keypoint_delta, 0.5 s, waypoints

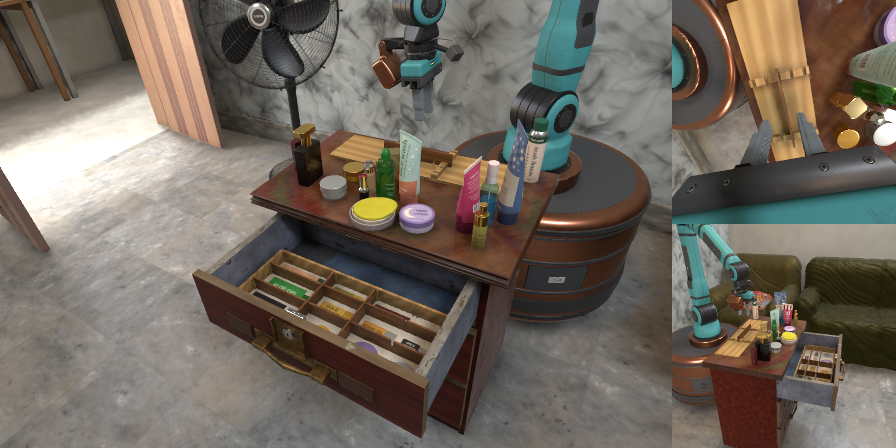R 167 396 947, 7 100 -5, -55 0 -84, 36. Camera 1152, -5 59 80, 100 8 0

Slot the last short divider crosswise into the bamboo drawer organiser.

R500597502488501482509500515
